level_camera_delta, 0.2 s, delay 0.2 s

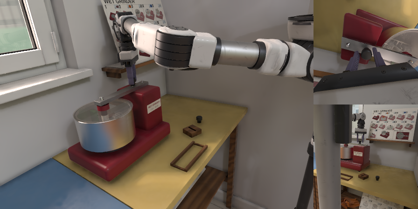R -119 227 833, 0 100 0, -12 0 -99, 39. Base. Camera 498, -3 38 92, 100 8 0

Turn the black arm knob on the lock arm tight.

R500500500501401500500 B500500500
